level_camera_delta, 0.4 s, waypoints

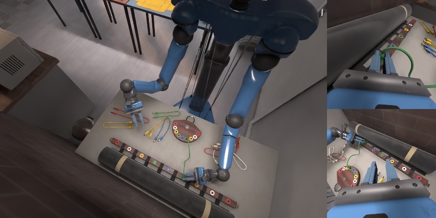R -148 808 293, 27 57 -77, -94 -1 -33, 27. L 118 1008 16, -91 42 -5, -6 0 100, 14. Base. Camera 1080, -1 90 43, 100 1 0

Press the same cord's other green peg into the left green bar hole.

R500500500 L500509501499499500486 B500500500
